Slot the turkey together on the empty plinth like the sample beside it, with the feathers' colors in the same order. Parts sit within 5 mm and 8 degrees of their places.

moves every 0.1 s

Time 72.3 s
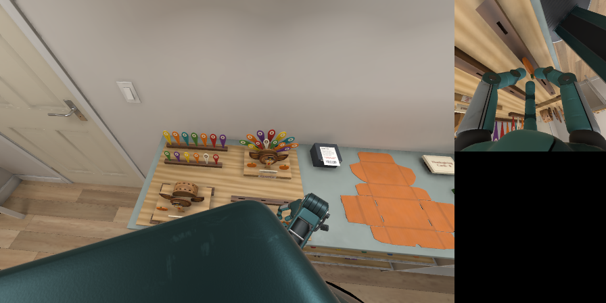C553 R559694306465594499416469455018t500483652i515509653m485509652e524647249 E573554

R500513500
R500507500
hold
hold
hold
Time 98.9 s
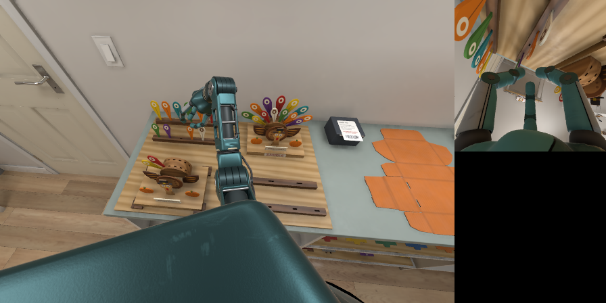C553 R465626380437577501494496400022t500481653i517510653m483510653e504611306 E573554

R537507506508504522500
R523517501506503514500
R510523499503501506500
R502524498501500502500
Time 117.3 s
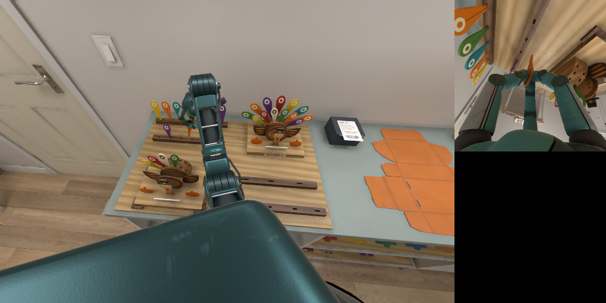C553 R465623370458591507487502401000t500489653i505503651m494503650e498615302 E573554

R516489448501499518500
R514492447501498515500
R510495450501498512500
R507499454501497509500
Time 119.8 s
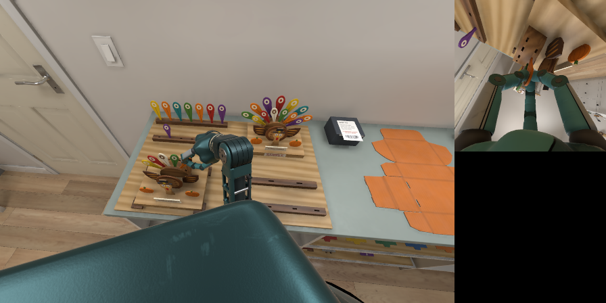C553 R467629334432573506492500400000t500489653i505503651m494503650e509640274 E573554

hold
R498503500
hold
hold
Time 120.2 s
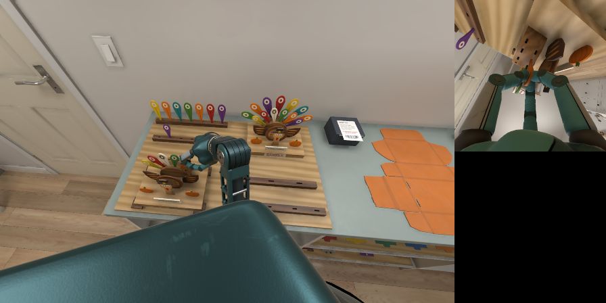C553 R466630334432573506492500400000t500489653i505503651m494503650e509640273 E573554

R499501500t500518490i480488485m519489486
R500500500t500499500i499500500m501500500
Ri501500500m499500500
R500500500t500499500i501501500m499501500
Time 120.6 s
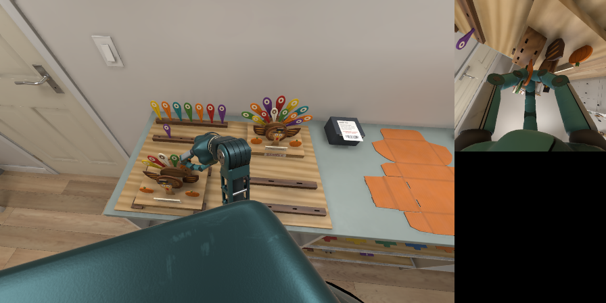C553 R466630334432573506492500400003t500486653i507504652m493504651e509640273 E573554

R502496500t500499499i501501499m499501499
R505492501t500498499i502501499m498501499
R508485504t500494499i508505500m492505500
R509480510499501500500t500494499i510506500m490506501
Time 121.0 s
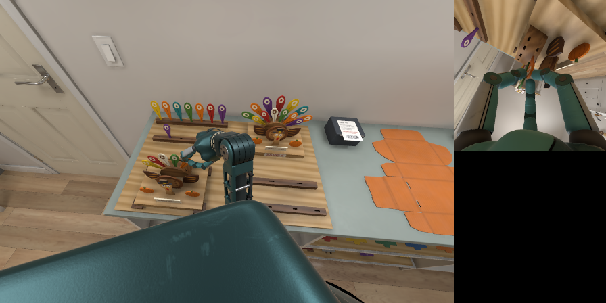C553 R468627335432573505492500400009t500484652i510506651m490506650e510639276 E573554

R506480524498503499500t500497500i507504501m493504502
R500483537498504497500
R491488548497504495500
R484492555496505493500
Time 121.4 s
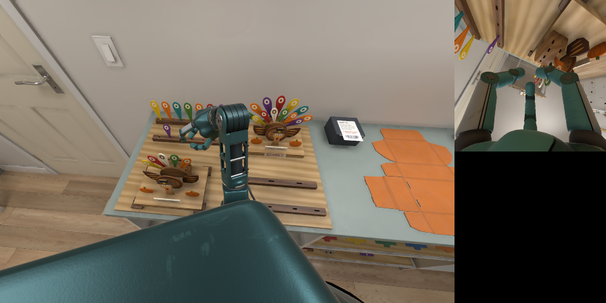C553 R467619353436577506486496401022t500481652i517510652m483510652e507629291 E573554

R477496556496505491500
R472500554497505489500
R468503548499504485500
R465504543500503482500
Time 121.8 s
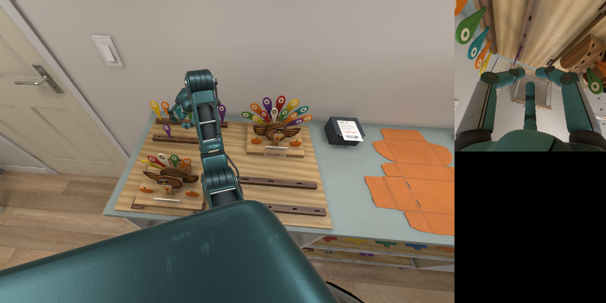C553 R455620375453588505480494402022t500481652i517510652m483510652e495611304 E573554

R465505533501500480500
R466506522502498479500
R467506516503496478500
R470510508504494478500
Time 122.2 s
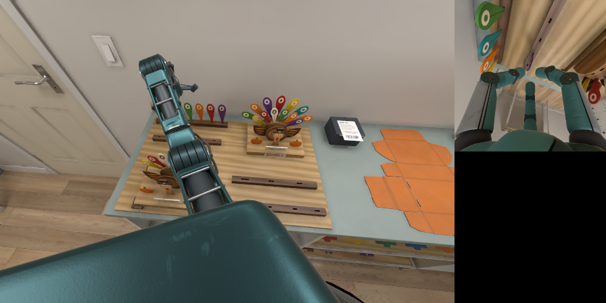C553 R441622385482598505484502401022t500481652i517510652m483510652e479591309 E573554

R473516501505492478500
R481522498504493484500
R490525497503496492500
R497525498
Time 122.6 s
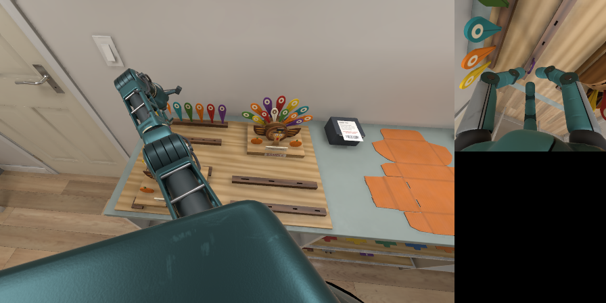C553 R435632384501600509493509401022t500481652i517510652m483510652e469583306 E573554

R499523499
R500518499500500500500
R500514499
R500508499
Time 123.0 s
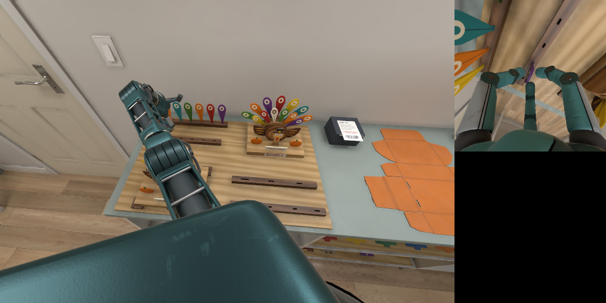C553 R435640383501600509493509401022t500481652i517510652m483510652e469586305 E573554

hold
R500500500
hold
hold
R500500500t500502500i499500500m501500500
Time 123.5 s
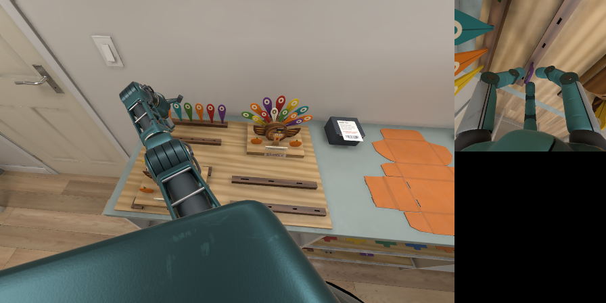C553 R435640383501600509493510401022t500481652i517510652m483510652e469586305 E573554

Rt500505500i496498500m504498500
Rt500505500
Rt500505500i496498500m504498500
Rt500505500i496498500m504498500
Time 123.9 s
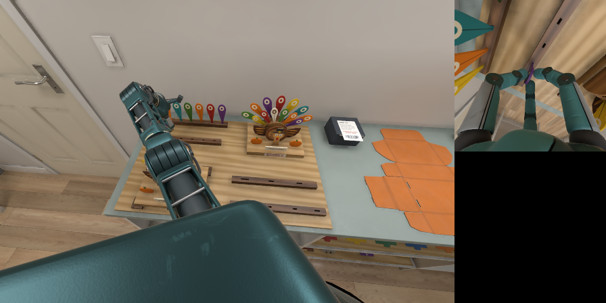C553 R435640383501600510493510401012t500487652i513508652m487507652e469586305 E573554

R500500500t500505500i496498500m504498500
R500498500t500505500i496498500m504498500
R500496500t500499500i496497500m505497500
R500492500t500499499i495497499
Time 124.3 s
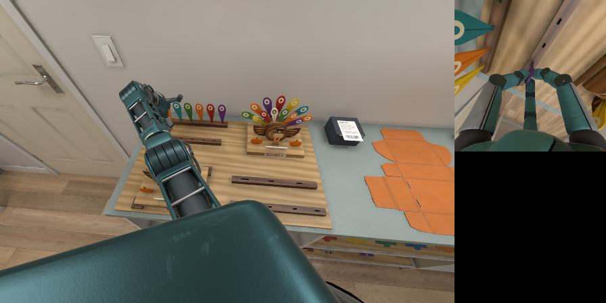C553 R435639383501600510493510401008t500488654i511506653m489506653e469586305 E573554

R500488500i494497499m506497499
R500484500i495497499m506497499
R501481500t500508497i492496496m508495495
R505478501499501502500t500521489i478487483m523487482
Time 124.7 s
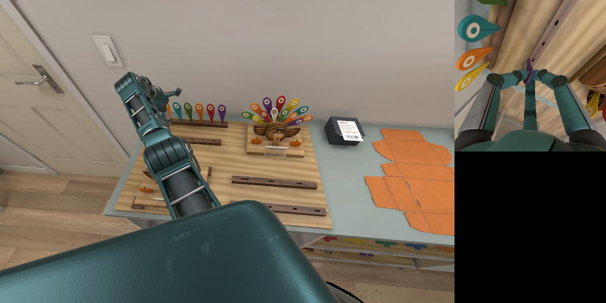C553 R435633384501600510493510401003t500486653i507504653m493504653e469585305 E573554

R512478503498503506500t500531480i467481468m534480467
R527487506497505513500t500532477i465480463m536479463
R542499506495507520500t500532477i465480464
R553507500495508525500
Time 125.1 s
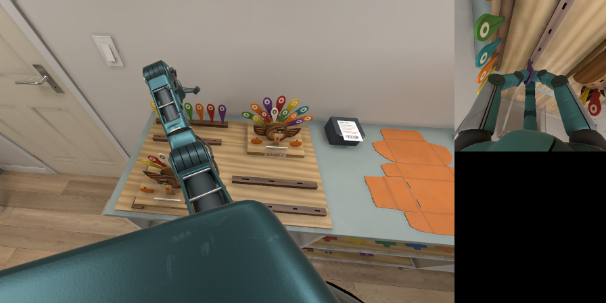C553 R448627386478598505483501401000t500489652i505503651m495503652e479592309 E573554

R558510493496507527500
R559508481498504527500
R556503470501502525500
R550500459503500522500
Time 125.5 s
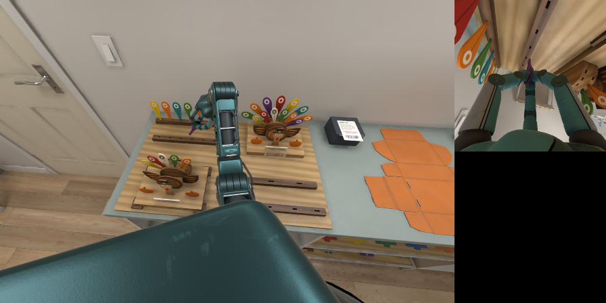C553 R469630378447584505479492403000t500489652i505503651m495503652e504615303 E573554

R543498451504498519500
R535497446505496517500
R527496443505496514500
R516497442505495511500
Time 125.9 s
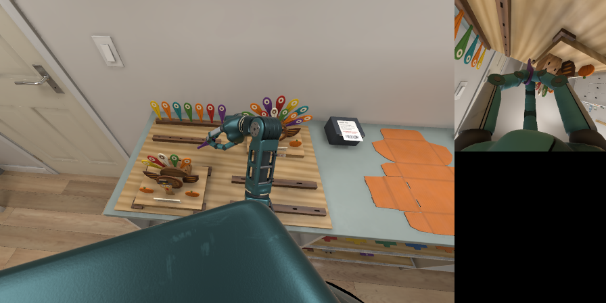C553 R485628356427567509484495401000t500489652i505503651m495503652e519633285 E573554

R507498445506495509500
R497502454505496507500
R489506466503496505500
R486509480
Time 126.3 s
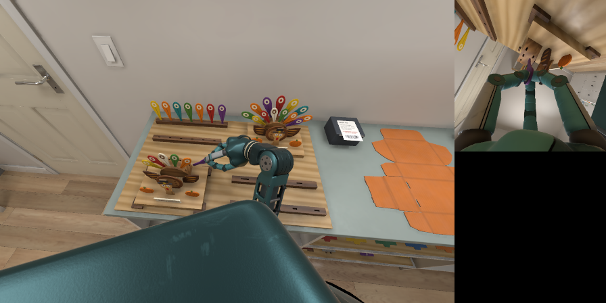C553 R485629334419558509490501400000t500489652i505503651m495503652e521643268 E573554

R486509492501499501500
R491506498
hold
hold
hold
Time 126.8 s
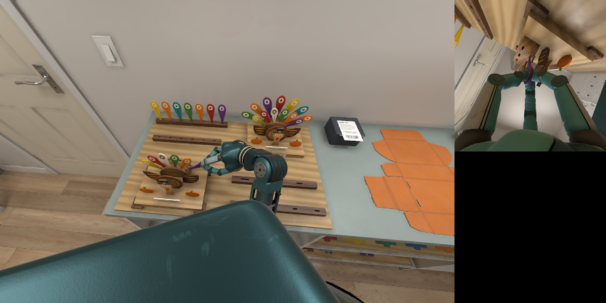C553 R482631333419558509491502400000t500489652i505503651m495503652e519644264 E573554

hold
R497503500
R494506500
R493506500
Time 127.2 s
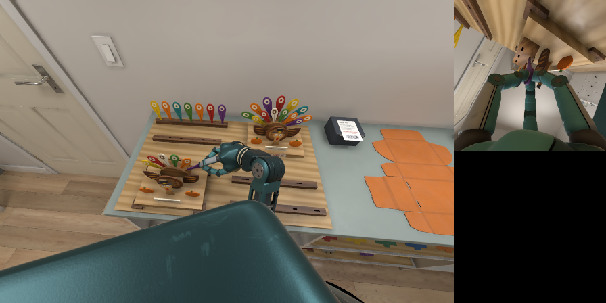C553 R480633333419558509491502400000t500489652i505503651m495503652e518645263 E573554

R494505500
R495504501
R495503501
hold
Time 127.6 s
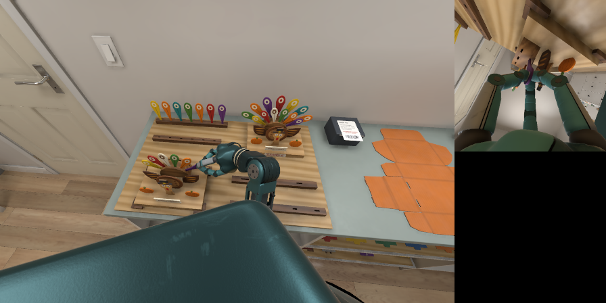C553 R478634333419558509491502400000t500489652i505503651m495503652e517645261 E573554

hold
hold
R495504501499499501500
R490508503498498502500
R489509503
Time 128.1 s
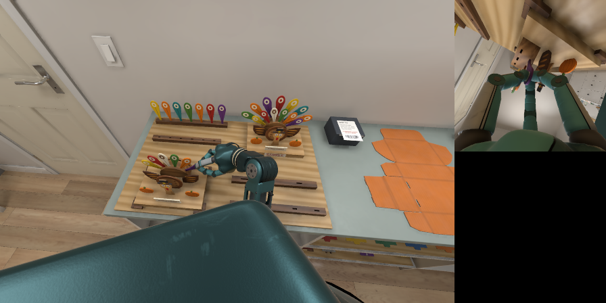C553 R477635333418557507492501400000t500489652i505503651m495503652e516645262 E573554

R491507501
R494504500
hold
hold
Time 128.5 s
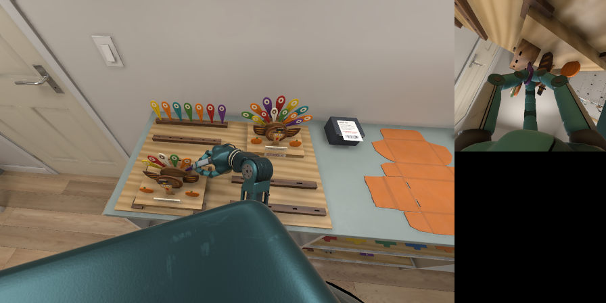C553 R474638334418556506492500400000t500489652i505503651m495503652e516645261 E573554

Rt500525484i472484475m529483474
R500500501t500509495i489494493m511494493
Rt500499500i501500500m499500500
R500499500t500499500
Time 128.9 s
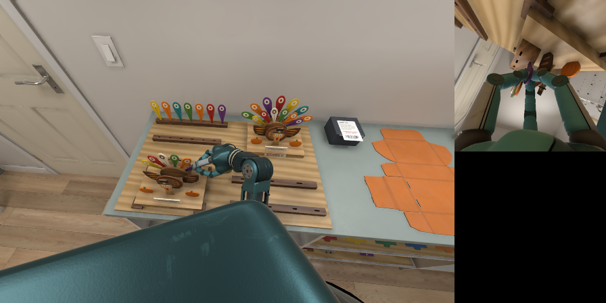C553 R474638334418557506492500400002t500487653i507504652m493504652e516645261 E573554

R503497499t500499500i501501500m499501500
R508495500t500499499i501501499m499501499
R516490504500501500500t500496499i506503499m495503499
R523486508500502500500t500492499i509505500m490506500
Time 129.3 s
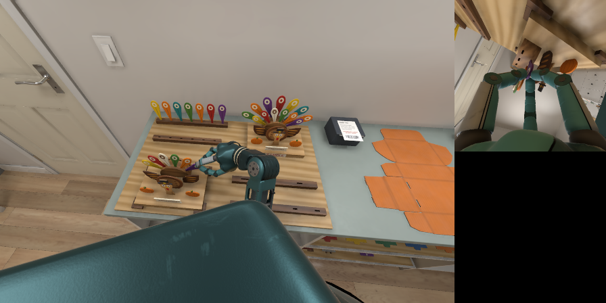C553 R479634335418557507491500400010t500483652i510506651m490506652e517645263 E573554

R530485517500503499500t500494500i510506501m489506500
R535485526500505499500t500498500i505503501m494504501
R541483534500507499500t500502501m498501501
R545483538500508498500
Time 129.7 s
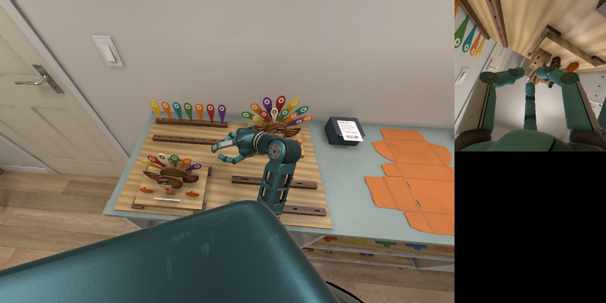C553 R495627348419558514483500401023t500480652i517510652m482510653e524640274 E573554

R548482539500509497500t500501500m501499500
R549480538500510498500
R549479535501510498500
R550479533501510497500
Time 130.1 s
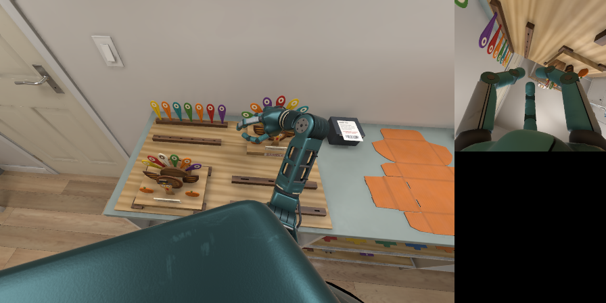C553 R517619365424560525469501405022t500481652i517510652m483510653e534629287 E573554

R552477530500510497500
R554475527500510497500
R554474523500510497500
R554473520500510497500
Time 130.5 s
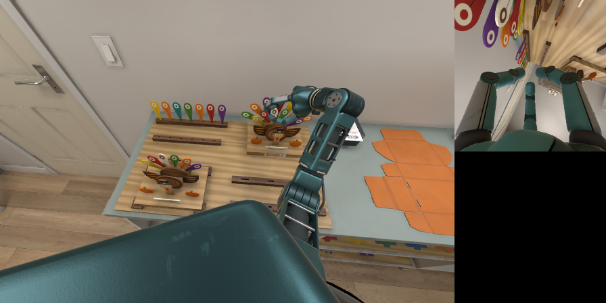C553 R540608377431563535456502410022t500481652i517510652m483510653e546615295 E573554

R555472517500510497500
R556470514500511497500
R555469509500511497500
R555468505499511497500
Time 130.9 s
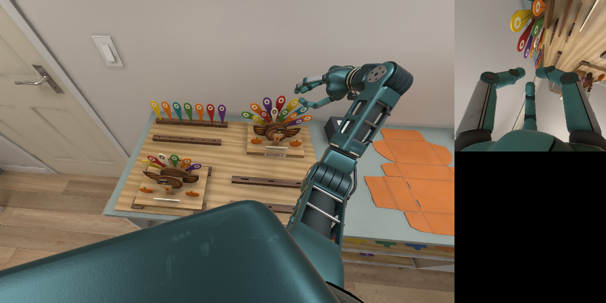C553 R562596383439566544444503417022t500481652i517510652m483510653e558599300 E573554

R555467502499510496500
R555465498499510496500
R554464493499511496500
R553464489499511496500
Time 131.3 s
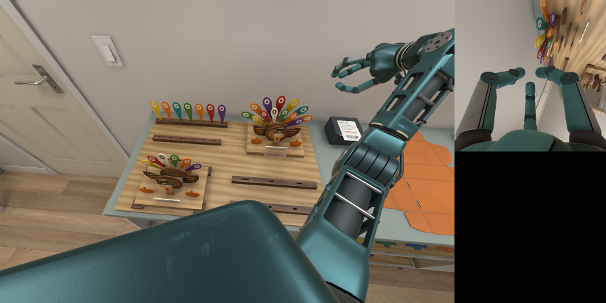C553 R587581383449569551432505426022t500481652i517510652m483510652e569580299 E573554

R551463485499511496500
R549463481498511496500
R546463477498510497500
R542464475498510497500
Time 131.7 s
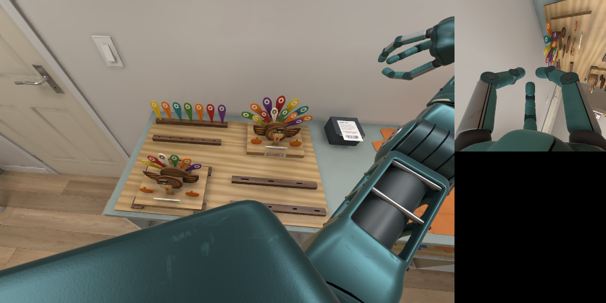C553 R609565375461573556422507438022t500481652i517510652m483510652e577559294 E573554

R535469475498509496500
R528474477498507497500
R520480482499506498500
R513485487499504498500
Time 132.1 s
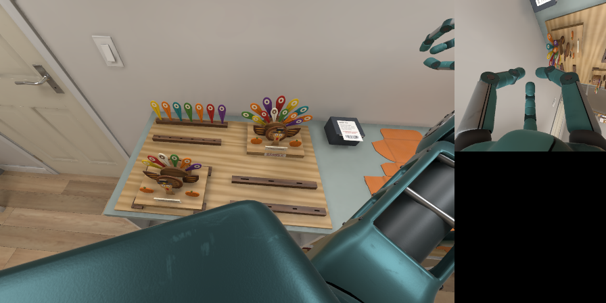C553 R623553365472576559415509448022t500481652i517510652m483510652e580545288 E573554

R507493493499502499500
hold
hold
hold
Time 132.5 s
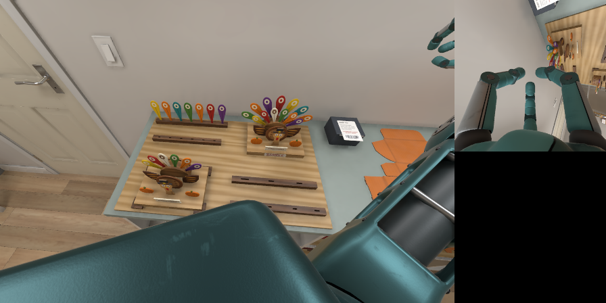C553 R624552364473576558415509448022t500481652i517510652m483510652e580542286 E573554

hold
hold
B500500505
B499500514
B498500526
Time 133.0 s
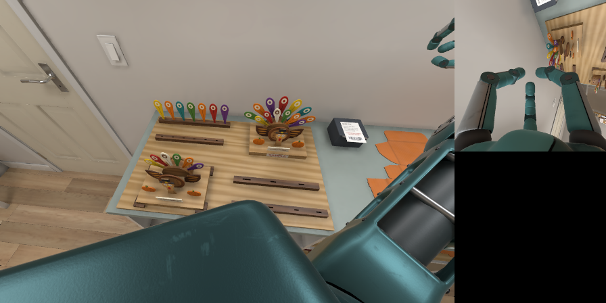C553 R624552364473576559415509448022t500481652i517510652m483510652e580542286 E573554

B497500536
R498499502 B497500545
B496500553
R499499501 B495500560
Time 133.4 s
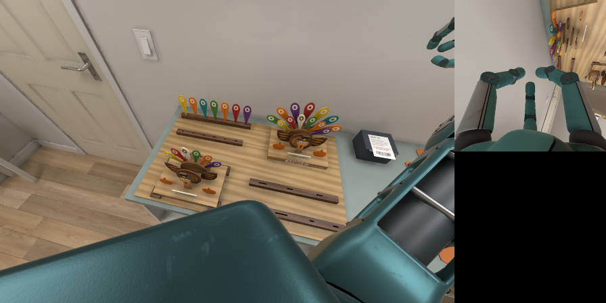C553 R624551364473576558415509448022t500481652i517510652m483510652e581542284 E573554

B495500566
B495500571
R499500500 B495500575
B494500578
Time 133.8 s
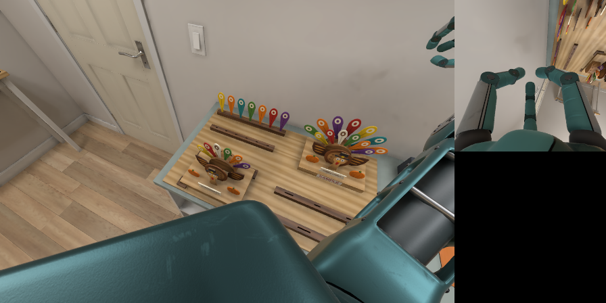C553 R624551364473576558415509448022t500481652i517510652m483510652e579542286 E573554

R499500500 B494500579
B494500579
B494500577
B494500574
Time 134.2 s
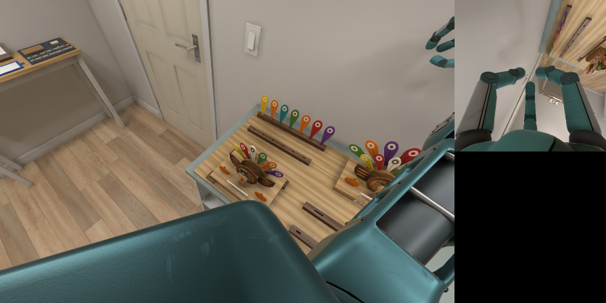C553 R624552364473576558415509448022t500481652i517510652m483510652e580542286 E573554

B495500570
R501500499 B495500564
B496500558
B496500550
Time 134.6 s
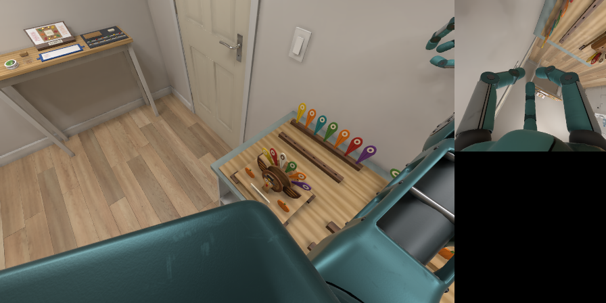C553 R624552364473577558415509448022t500481652i517510652m483510652e581542285 E573554

R501499499 B497500541
B497500531
B498500522
R501500498 B499500511
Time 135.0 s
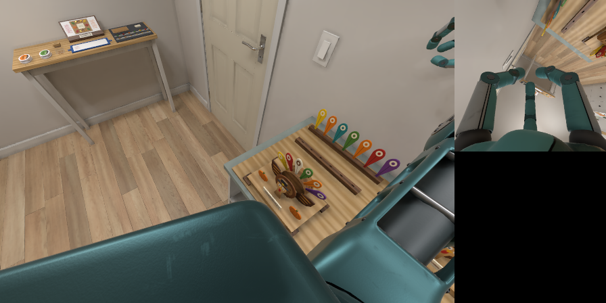C553 R624551364473577558415509448022t500481652i517510652m483510652e580542286 E573554

R502500498
hold
hold
hold
